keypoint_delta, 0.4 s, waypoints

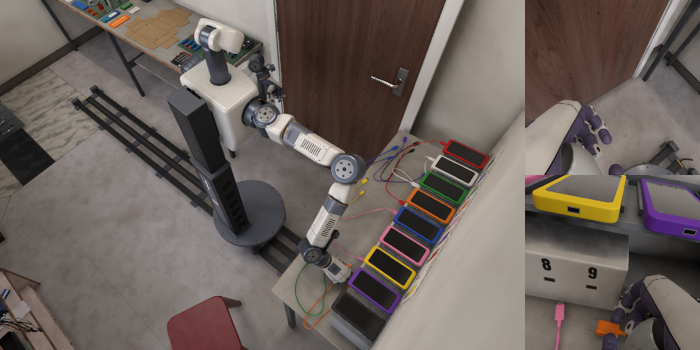R 195 1304 392, 35 89 28, 62 0 -79, 4, tips 18 32 106, 18 60 108, 7 43 67, -9 40 59, -21 40 53. L -59 1238 1236, -6 74 -67, -76 -46 -45, 14, tips 17 -26 106, 17 -67 108, 7 -43 74, -10 -40 66, -21 -39 60. Base. Camera 2104, -9 84 54, 99 10 0

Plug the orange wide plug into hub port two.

R500491500503500497498500504t499501499i500496498m500501498r499502499l500501499 L500500500497498498504502502t500501501i500500500m500500500r500500500l501500499 B500500500
